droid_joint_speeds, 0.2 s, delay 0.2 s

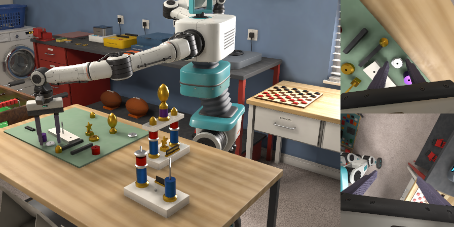R joints 105 6 68 127 65 97 43, 138 -506 1093, 0 0 -100, 0 -100 0, 128. L joints 76 66 -83 53 -91 82 -62, 474 604 889, 0 0 -100, 75 66 0, 53. Torso joints 396. Base. Camera -508 1646 1506, 38 -85 -35, -92 -40 -1

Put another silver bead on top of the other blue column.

[0.00, 0.00, 0.00, 0.00, 0.00, 0.00, 0.00, 0.00, 0.00, 0.00, 0.00, 0.00, 0.00, 0.00, 0.00, 0.89, 0.000, 0.000, 0.000, 0.00]
